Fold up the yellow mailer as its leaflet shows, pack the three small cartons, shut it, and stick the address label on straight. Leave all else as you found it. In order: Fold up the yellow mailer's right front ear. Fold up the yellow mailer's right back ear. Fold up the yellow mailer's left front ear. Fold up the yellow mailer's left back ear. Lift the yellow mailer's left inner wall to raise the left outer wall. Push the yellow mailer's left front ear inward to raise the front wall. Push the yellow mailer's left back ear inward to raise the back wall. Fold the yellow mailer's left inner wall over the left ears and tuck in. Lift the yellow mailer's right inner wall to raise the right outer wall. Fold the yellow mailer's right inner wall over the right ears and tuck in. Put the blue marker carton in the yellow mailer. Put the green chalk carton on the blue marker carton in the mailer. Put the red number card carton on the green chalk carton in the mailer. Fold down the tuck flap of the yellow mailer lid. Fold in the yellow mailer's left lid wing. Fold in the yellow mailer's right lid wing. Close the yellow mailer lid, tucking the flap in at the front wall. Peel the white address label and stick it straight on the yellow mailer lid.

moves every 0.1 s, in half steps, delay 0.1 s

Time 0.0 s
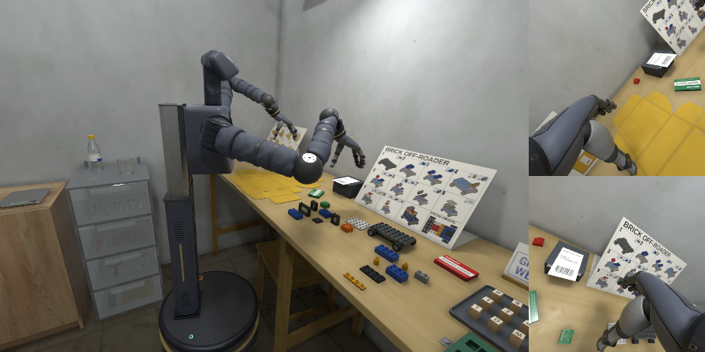C519 R589568498500600500599500516096t515488623i521606624m504606625r487607622l472604602e536553426 L531557591500600500401500484096t515512623i521394624m504394625r487393622l472396602e446485636

hold
R500496500 L500496500
R500486500e500486500 L500486500e500486500
R500470500e500470500 L500472500e500470500
R498458499e500460500 L498458499e500460500
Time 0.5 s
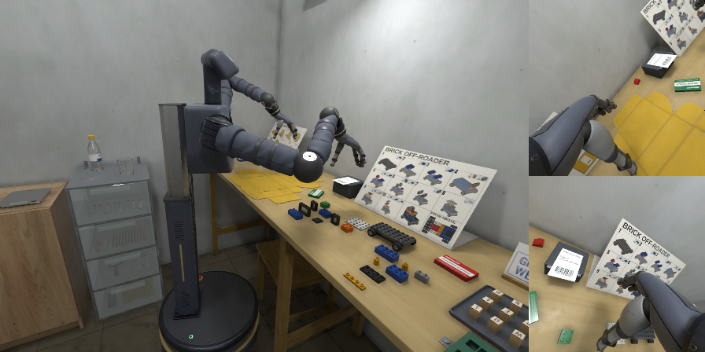C519 R590566498500600500599500516096t515488623i521606624m504606625r487607622l472604602e536551426 L532555591500600500401500484096t515512623i521394624m504394625r487393622l472396602e446484636

R498450499e502454501 L498448499e496456499
R500450500e502454501 L500448500e496456499
R500456500e502456501 L500456500e500458500
R500460500e500460500 L500460500e502460501
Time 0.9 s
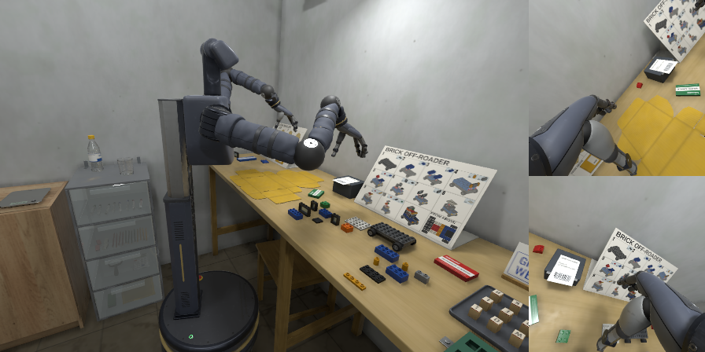C519 R589555498500600500599500516096t515488623i521606624m504606625r487607622l472604602e536542426 L531545591500600500401500484096t515512623i521394624m504394625r487393622l472396602e445475635

R500460500e500460500 L500460500e502458501
R500458500e500458500 L500458500e500456500
R500458500e500456500 L498458499e500458500
R498458499e500458500 L498458499e500458500
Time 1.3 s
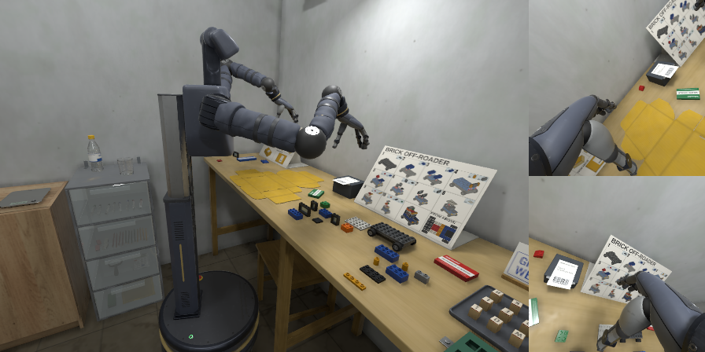C519 R589546498500600500599500516096t515488623i521606624m504606625r487607622l472604602e536533426 L532536591500600500401500484096t515512623i521394624m504394625r487393622l472396602e446466635

R498458499e500458500 L500458500e500458500
R500458500e500458500 L500458500e500458500
R500460500e500460500 L500462500e502458501
R500470500e498464499 L500470500e506460502
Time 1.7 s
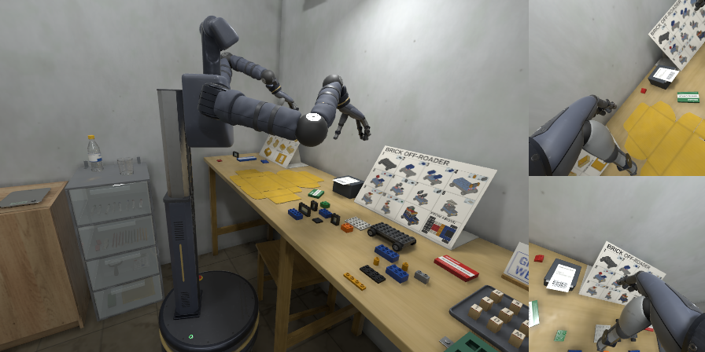C519 R589537498500600500599500516096t515488623i521606624m504606625r487607622l472604602e536524426 L531526591500600500401500484096t515512623i521394624m504394625r487393622l472396602e446457635

R500484500e499478497 L500484500e506474502
hold
hold
hold
